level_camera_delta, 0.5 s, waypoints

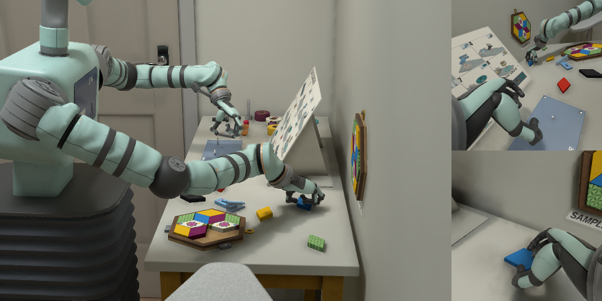R 189 700 1543, 11 88 45, 97 0 -24, 21, tips 13 15 91, 14 60 91, 6 36 61. L -15 611 1823, -24 91 -35, -83 0 56, 31, tips 13 -9 91, 13 -69 91, 5 -37 62. Base. Camera 705, -1 34 94, 100 2 0

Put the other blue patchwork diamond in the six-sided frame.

R495477496500499500484t500505499i500496499m500500495 L500500499500501500499t500500500i500500500m500500500 B500500500
